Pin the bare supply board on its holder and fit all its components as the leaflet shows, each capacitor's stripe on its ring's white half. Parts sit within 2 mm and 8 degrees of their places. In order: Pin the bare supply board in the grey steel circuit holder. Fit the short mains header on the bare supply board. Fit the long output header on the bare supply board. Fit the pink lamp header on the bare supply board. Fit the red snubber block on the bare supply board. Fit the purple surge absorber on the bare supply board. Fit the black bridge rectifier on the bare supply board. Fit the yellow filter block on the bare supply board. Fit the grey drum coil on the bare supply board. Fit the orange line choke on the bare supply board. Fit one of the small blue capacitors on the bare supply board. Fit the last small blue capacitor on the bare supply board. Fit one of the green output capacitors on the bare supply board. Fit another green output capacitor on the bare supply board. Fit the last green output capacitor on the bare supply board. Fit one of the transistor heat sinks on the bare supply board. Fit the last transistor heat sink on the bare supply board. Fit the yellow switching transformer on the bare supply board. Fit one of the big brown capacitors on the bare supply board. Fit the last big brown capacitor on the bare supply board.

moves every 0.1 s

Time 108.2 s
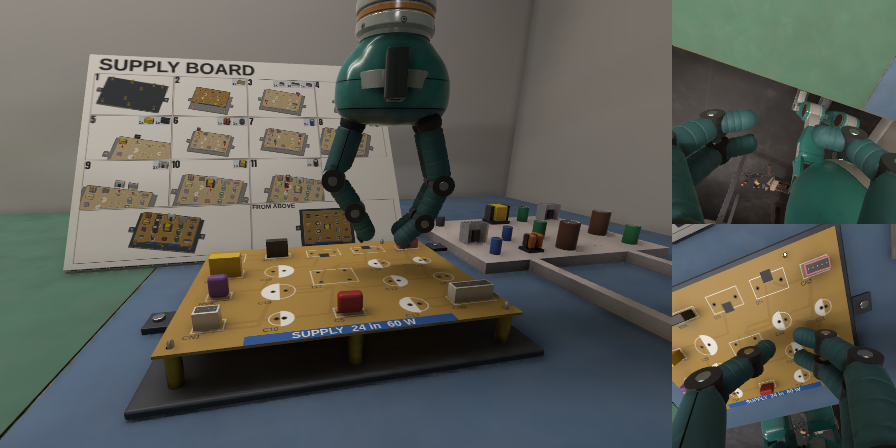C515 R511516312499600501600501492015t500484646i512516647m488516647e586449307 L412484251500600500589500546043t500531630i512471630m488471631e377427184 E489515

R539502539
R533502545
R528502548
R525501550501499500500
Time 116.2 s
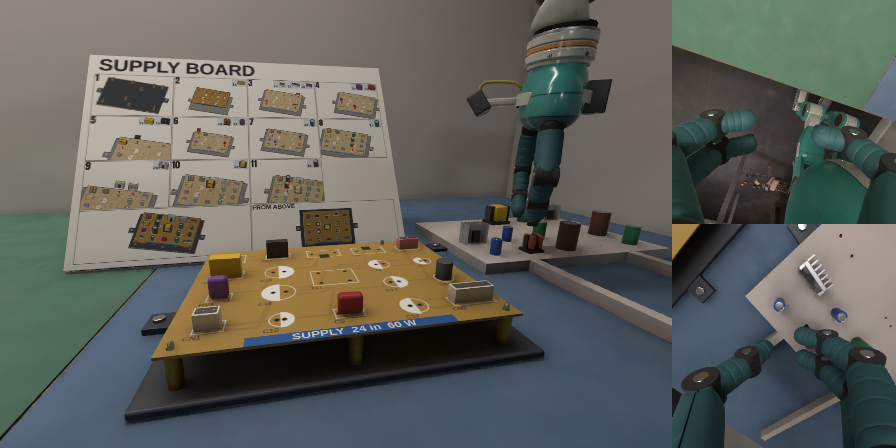C515 R559516334499600500536500593018t500482646i512517646m488517647e617450287 L412484251500600500589500546043t500531630i512471630m488471631e377427184 E489515

R517510512500483499500
R508510506500491500500
R503505502500496500500
hold
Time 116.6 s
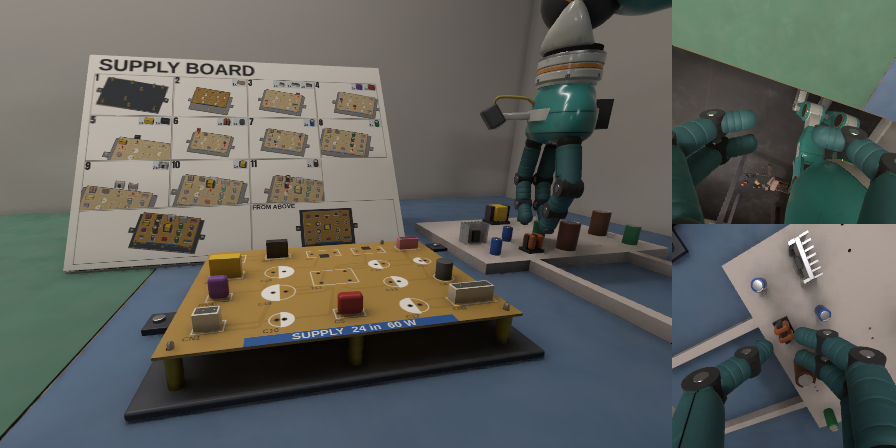C515 R564520337500600499520501598018t500482646i512517646m488517647e618451286 L412484251500600500589500546043t500531630i512471630m488471631e377427184 E489515

hold
R500506500e499497500
R500511500e499499501
R500512500
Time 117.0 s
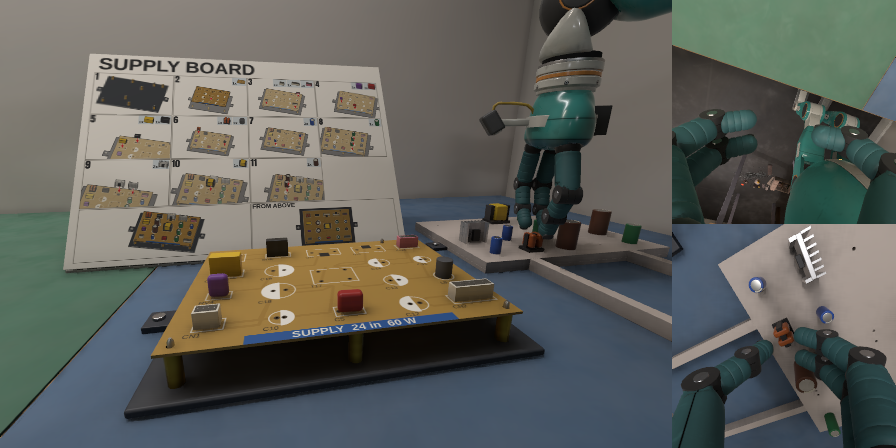C515 R564521337500600500520500598018t500482646i512517646m488517647e618451287 L412484251500600500589500546043t500531630i512471630m488471631e377427185 E489515

R499512500
R500509500
R500502500
hold
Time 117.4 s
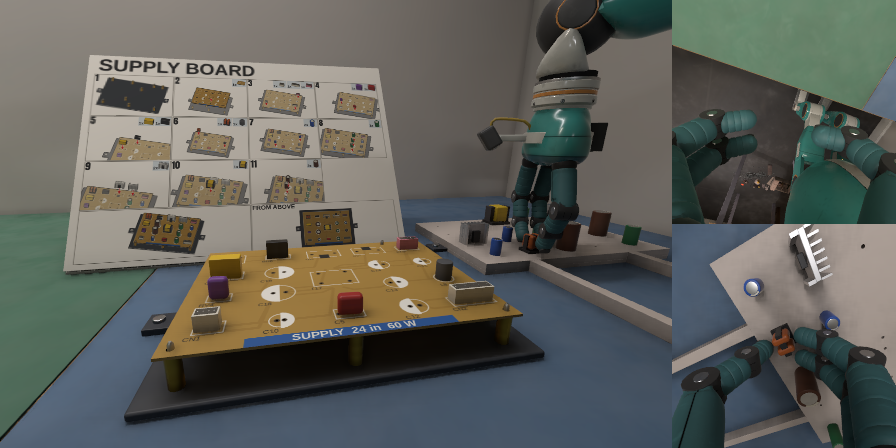C515 R564526337500600500520500598018t500482646i512517646m488517647e617452287 L412484251500600500589500546043t500531630i512471630m488471631e377427185 E489515

hold
Rt500506499i500496500m500494499
hold
Rt500506500i500496500m500494500
Rt500500501i500500501m500495500
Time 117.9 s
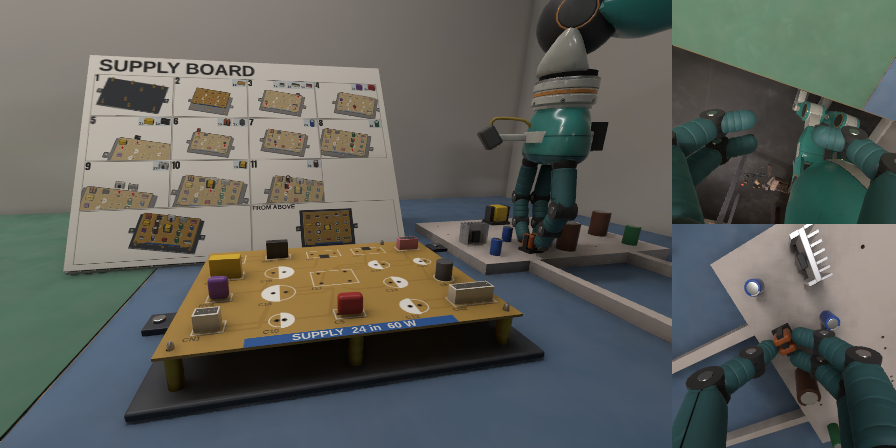C515 R564526337500600500520500598011t500486645i512515647m488513646e617452287 L412484251500600500589500546043t500531630i512471630m488471631e377427185 E489515

Rt500499500m500496500
Rm500495500
Ri500500499m500495500
Rm500495500
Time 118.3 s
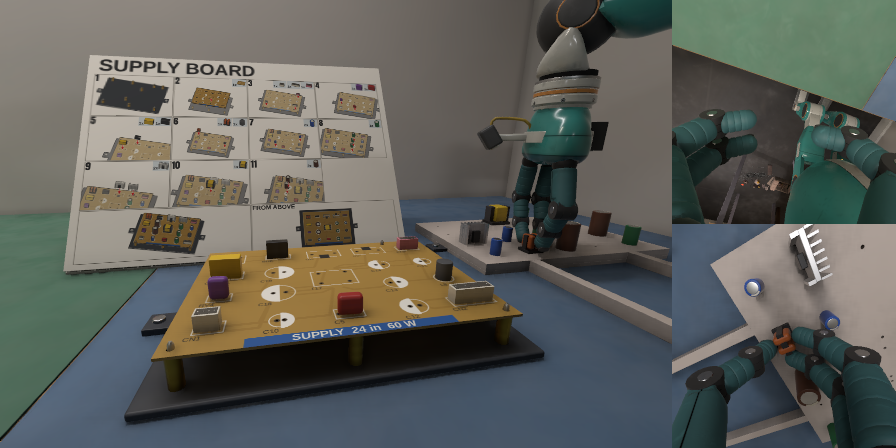C515 R564525337500600500520500598009t500485646i512515647m488507647e617452287 L412484251500600500589500546043t500531630i512471630m488471631e377427185 E489515

Rt500504499i500495499m500499499
Rt500505499i500495499
R500496500
R500488500
